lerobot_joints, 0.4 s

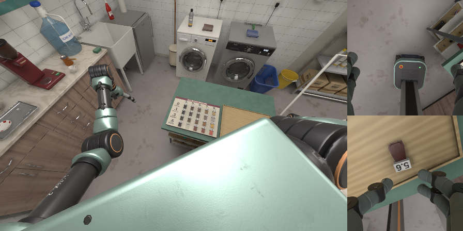R joints -47 66 55 107 -52 103, 76 -685 60, -12 15 -98, -91 -41 5, 34, tips 0 -26 145, 12 26 147, -12 25 146. L joints 44 -17 60 -12 -105 99, 614 91 251, 0 0 -100, 0 -100 0, 126, tips 0 75 145, 12 -74 147, -12 -74 147. Torso joints 945. Base. Head -24 60. Camera 114 -30 830, 45 -20 -87, -41 -91 0
{"right_j1.pos": -46.7, "right_j2.pos": 66.2, "right_j3.pos": 55.1, "right_j4.pos": 106.6, "right_j5.pos": -52.0, "right_j6.pos": 103.4, "right_grip.pos": 27, "right_thumb_x.pos": 0.0, "right_thumb_y.pos": -25.9, "right_thumb_z.pos": 145.3, "right_index_x.pos": 11.5, "right_index_y.pos": 25.7, "right_index_z.pos": 147.1, "right_middle_x.pos": -11.5, "right_middle_y.pos": 25.2, "right_middle_z.pos": 146.4, "left_j1.pos": 43.9, "left_j2.pos": -16.7, "left_j3.pos": 60.0, "left_j4.pos": -12.3, "left_j5.pos": -104.9, "left_j6.pos": 98.6, "left_grip.pos": 100, "left_thumb_x.pos": 0.0, "left_thumb_y.pos": 75.1, "left_thumb_z.pos": 145.5, "left_index_x.pos": 11.5, "left_index_y.pos": -74.1, "left_index_z.pos": 146.5, "left_middle_x.pos": -11.5, "left_middle_y.pos": -74.1, "left_middle_z.pos": 146.5, "t1.pos": 945.0, "forward.pos": 0.0, "left.pos": 0.0, "turn_left.pos": 0.0, "pan.pos": -24.0, "tilt.pos": 60.0}

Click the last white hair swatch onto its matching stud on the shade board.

{"right_j1.pos": -42.2, "right_j2.pos": 63.8, "right_j3.pos": 51.9, "right_j4.pos": 102.8, "right_j5.pos": -54.1, "right_j6.pos": 102.5, "right_grip.pos": 27, "right_thumb_x.pos": 0.0, "right_thumb_y.pos": -25.9, "right_thumb_z.pos": 145.2, "right_index_x.pos": 11.5, "right_index_y.pos": 26.2, "right_index_z.pos": 147.1, "right_middle_x.pos": -11.5, "right_middle_y.pos": 24.8, "right_middle_z.pos": 146.5, "left_j1.pos": 44.0, "left_j2.pos": -16.7, "left_j3.pos": 60.0, "left_j4.pos": -12.3, "left_j5.pos": -104.9, "left_j6.pos": 98.6, "left_grip.pos": 100, "left_thumb_x.pos": 0.0, "left_thumb_y.pos": 75.2, "left_thumb_z.pos": 145.4, "left_index_x.pos": 11.5, "left_index_y.pos": -74.1, "left_index_z.pos": 146.5, "left_middle_x.pos": -11.5, "left_middle_y.pos": -74.1, "left_middle_z.pos": 146.5, "t1.pos": 945.0, "forward.pos": 0.0, "left.pos": 0.0, "turn_left.pos": 0.0, "pan.pos": -24.0, "tilt.pos": 60.0}
